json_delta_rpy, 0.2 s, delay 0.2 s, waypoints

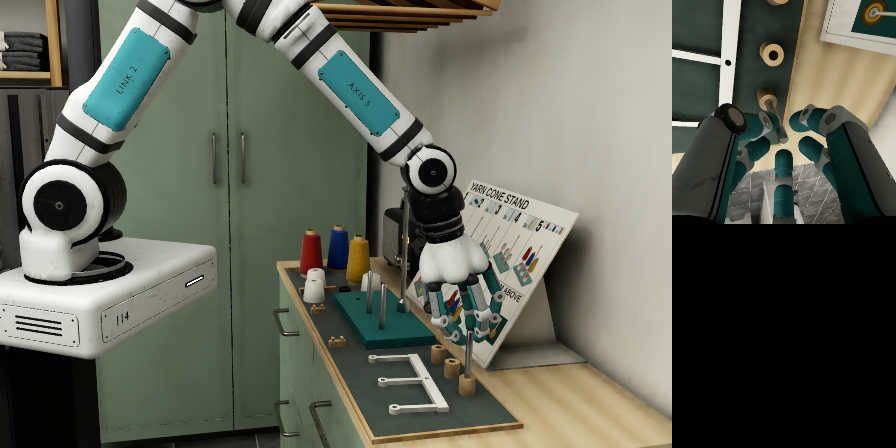R 588 211 111, 27 11 -96, 93 -27 24, 28, tips 0 -22 147, 21 -7 147, 13 18 146, -13 17 146, -21 -7 147. Base. Camera 691 -740 463, -31 93 -20, 95 32 1

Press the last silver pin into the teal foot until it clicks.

{"arm": {"position": {"x": -0.3, "y": 0.1, "z": -11.0}, "rotation": {"roll": 0.0, "pitch": -0.1, "yaw": 0.0}, "grip": 0.09, "thumb": {"thumb_x": 0.0, "thumb_y": 8.6, "thumb_z": 0.1}, "index": {"index_x": -9.1, "index_y": 3.2, "index_z": 0.2}, "middle": {"middle_x": -3.8, "middle_y": -5.7, "middle_z": 0.2}, "ring": {"ring_x": 4.8, "ring_y": -6.4, "ring_z": 0.2}, "little": {"little_x": 9.0, "little_y": 3.2, "little_z": 0.2}}, "base": {"forward": 0.3, "left": -0.4, "turn_left": 0.0}}
